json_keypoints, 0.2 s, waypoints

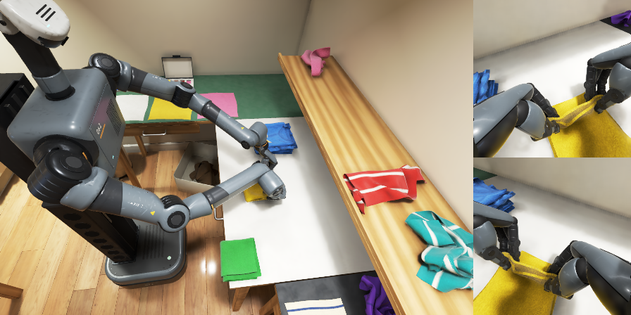R 678 -73 841, -31 37 -88, 94 -1 -34, 1, tips 15 33 124, 24 50 125, 6 52 126, -13 48 121. L 680 24 841, -32 -35 -88, -94 1 34, 0, tips 15 -35 124, 24 -51 125, 6 -51 124, -13 -48 121. Base. Camera 414 -576 1721, 13 62 -77, 99 -15 5
{"right": {"points": [715.2, -117.3, 946.4, 668.1, -72.9, 844.8, 688.2, -73.1, 837.6], "thumb": [14.9, 33.4, 124.4], "index": [23.7, 49.9, 124.6], "middle": [5.6, 52.4, 125.7], "ring": [-12.6, 47.6, 120.9]}, "left": {"points": [718.3, 65.8, 946.1, 670.4, 23.7, 843.9, 689.2, 23.6, 837.1], "thumb": [14.8, -34.5, 124.2], "index": [23.8, -50.5, 125.0], "middle": [5.6, -50.9, 124.4], "ring": [-12.6, -47.7, 121.1]}, "base": [0.0, 0.0, 0.000]}

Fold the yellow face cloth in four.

{"right": {"points": [711.7, -117.6, 948.2, 670.5, -73.2, 844.0, 689.7, -73.4, 838.3], "thumb": [19.9, 65.4, 110.4], "index": [22.7, 34.9, 117.7], "middle": [5.6, 44.4, 120.7], "ring": [-12.6, 53.6, 121.9]}, "left": {"points": [715.0, 67.5, 948.0, 672.5, 25.4, 843.4, 691.7, 25.2, 837.6], "thumb": [20.8, -66.5, 110.2], "index": [22.8, -34.5, 118.0], "middle": [5.6, -46.9, 121.4], "ring": [-12.6, -53.7, 122.1]}, "base": [-0.3, 0.0, 0.000]}
